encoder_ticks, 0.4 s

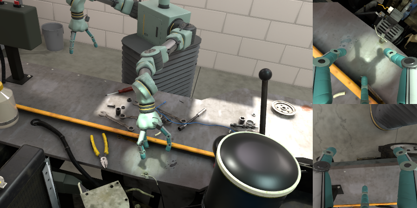R joints 113 25 -97 91 -107 114 117, 506 -107 120, 0 0 -100, 0 100 0, 142, tips 0 -82 147, 71 41 147, -71 41 147. L joints 88 15 72 36 69 89 -60, 619 631 23, 12 43 -90, 95 22 23, 99, tips 0 59 147, 50 -29 147, -48 -29 146. Torso joints 179. Camera 1146 1161 796, -56 -57 -60, -75 65 9
3330,2336,950,3079,827,3345,3382,142,0,-82,147,71,41,147,-71,41,147,3051,2219,2871,2459,2829,3064,1371,99,0,59,147,50,-29,147,-48,-29,146,179

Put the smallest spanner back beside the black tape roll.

3330,2334,949,3077,827,3345,3381,142,0,-82,147,71,41,147,-71,41,147,3053,2273,2877,2406,2861,3001,1348,103,0,58,147,50,-29,147,-53,-32,146,179
